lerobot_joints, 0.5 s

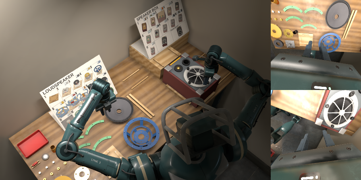R joints 111 59 -86 99 -76 110 -15, 432 -311 296, 0 -1 -100, 85 -53 0, 47. L joints 115 57 -87 105 110 -109 -114, 409 271 311, 1 0 -100, 25 -97 0, 26. Torso joints 379. Base. Camera -285 357 1430, 55 -20 -81, -34 -94 0
{"right_j1.pos": 110.9, "right_j2.pos": 59.3, "right_j3.pos": -86.0, "right_j4.pos": 99.2, "right_j5.pos": -75.6, "right_j6.pos": 110.2, "right_j7.pos": -15.3, "right_grip.pos": 43, "left_j1.pos": 115.3, "left_j2.pos": 57.2, "left_j3.pos": -87.4, "left_j4.pos": 104.8, "left_j5.pos": 109.8, "left_j6.pos": -108.9, "left_j7.pos": -114.3, "left_grip.pos": 23, "t1.pos": 379.3, "forward.pos": 0.0, "left.pos": 0.0, "turn_left.pos": 0.0}

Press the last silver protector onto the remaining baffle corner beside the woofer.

{"right_j1.pos": 117.3, "right_j2.pos": 56.3, "right_j3.pos": -90.2, "right_j4.pos": 103.4, "right_j5.pos": -69.4, "right_j6.pos": 108.7, "right_j7.pos": -15.6, "right_grip.pos": 43, "left_j1.pos": 115.2, "left_j2.pos": 57.3, "left_j3.pos": -87.4, "left_j4.pos": 104.9, "left_j5.pos": 109.8, "left_j6.pos": -108.8, "left_j7.pos": -114.3, "left_grip.pos": 23, "t1.pos": 379.9, "forward.pos": 0.0, "left.pos": 0.0, "turn_left.pos": 0.0}
